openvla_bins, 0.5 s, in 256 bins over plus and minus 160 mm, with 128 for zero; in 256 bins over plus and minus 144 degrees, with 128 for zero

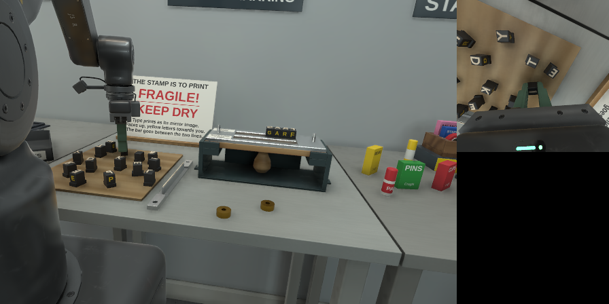R -271 -16 724, -6 95 30, -32 -31 90, 18. Base. Camera 251, 6 -95 -31

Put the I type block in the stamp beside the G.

152 83 111 128 130 129 28 128 128 128
